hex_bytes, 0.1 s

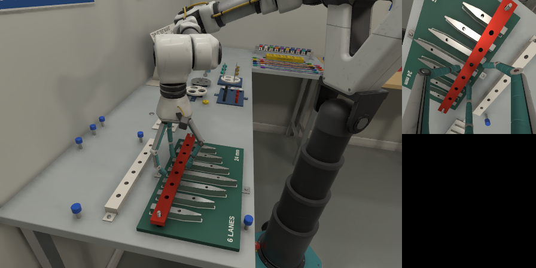R -40 414 495, 4 100 0, -98 4 17, 65, tips 0 -32 200, 39 23 199, -34 20 200. Base. Camera 473, 4 54 84, 100 -7 0

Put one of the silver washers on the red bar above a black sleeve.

7FE8007FB800800800A4A800800800800800800800800800800800800
